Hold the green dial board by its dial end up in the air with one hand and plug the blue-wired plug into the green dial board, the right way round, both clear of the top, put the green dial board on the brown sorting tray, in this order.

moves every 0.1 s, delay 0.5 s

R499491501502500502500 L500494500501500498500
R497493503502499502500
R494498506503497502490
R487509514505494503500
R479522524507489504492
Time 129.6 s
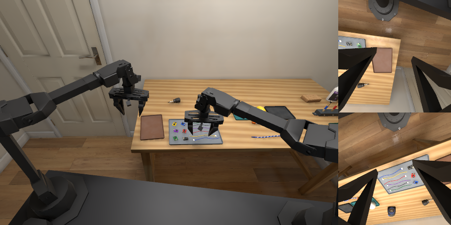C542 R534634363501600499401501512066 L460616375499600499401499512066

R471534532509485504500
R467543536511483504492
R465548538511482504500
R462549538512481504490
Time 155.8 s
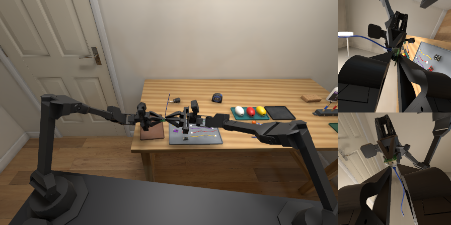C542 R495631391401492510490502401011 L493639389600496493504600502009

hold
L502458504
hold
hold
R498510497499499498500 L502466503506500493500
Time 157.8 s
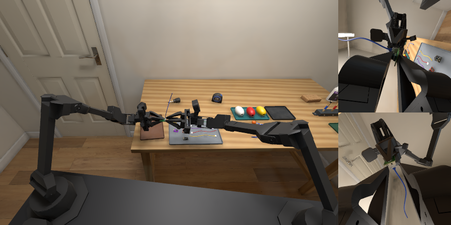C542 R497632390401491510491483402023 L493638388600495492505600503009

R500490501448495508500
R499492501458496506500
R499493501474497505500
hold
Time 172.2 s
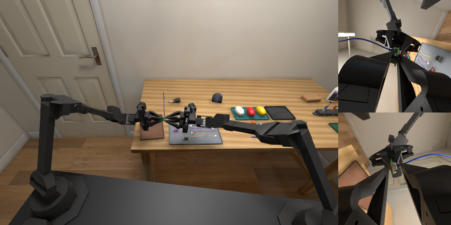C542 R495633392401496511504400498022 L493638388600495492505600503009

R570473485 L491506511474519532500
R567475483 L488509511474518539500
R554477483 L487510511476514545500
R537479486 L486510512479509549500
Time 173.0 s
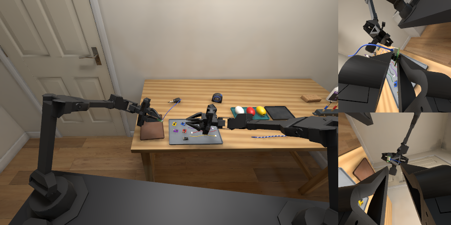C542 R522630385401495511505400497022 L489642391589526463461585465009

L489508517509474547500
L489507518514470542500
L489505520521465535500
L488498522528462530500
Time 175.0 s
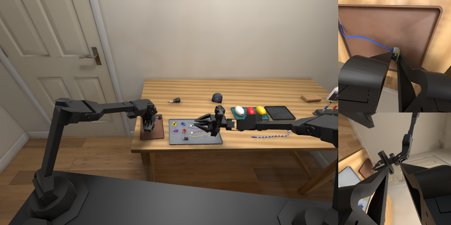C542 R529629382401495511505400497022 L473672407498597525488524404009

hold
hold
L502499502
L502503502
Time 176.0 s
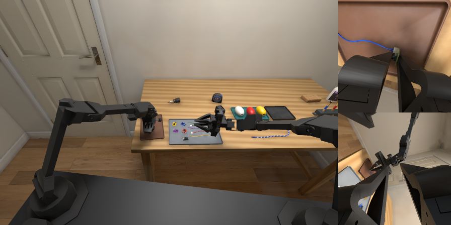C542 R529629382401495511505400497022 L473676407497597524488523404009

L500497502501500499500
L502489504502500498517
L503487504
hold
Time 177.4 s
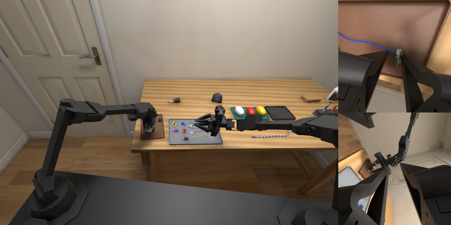C542 R529629382401495511505400497022 L473676407497597525488524404026

L479445491
L483457494
L490470497
hold
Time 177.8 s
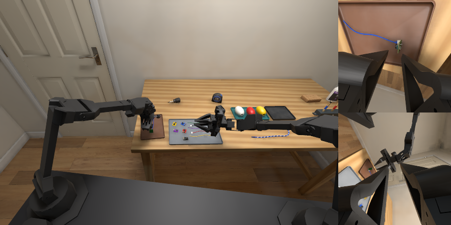C542 R529629382401495511505400497022 L471665405498597525488525404026

hold
hold
L499486501
hold
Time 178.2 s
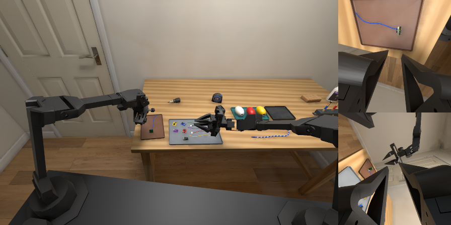C542 R529629382401495511505400497022 L465652402498597525488525404026

hold
hold
hold
hold
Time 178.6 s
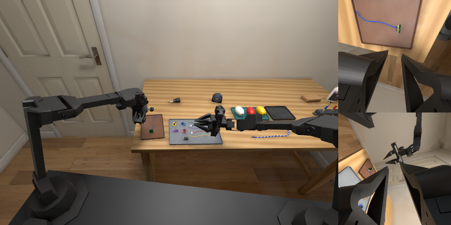C542 R529629382401495511505400497022 L464651402498597525488525404026

hold
hold
hold
hold
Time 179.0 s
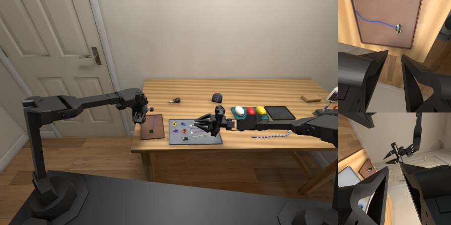C542 R529629382401495511505400497022 L464651401498597525488525404026

hold
hold
hold
hold
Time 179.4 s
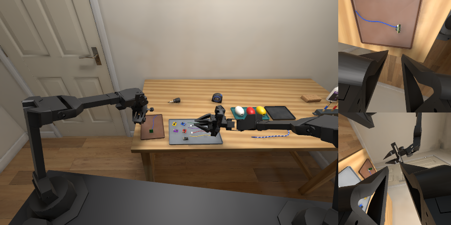C542 R529629382401495511505400497022 L464651401498597525488525404026

done
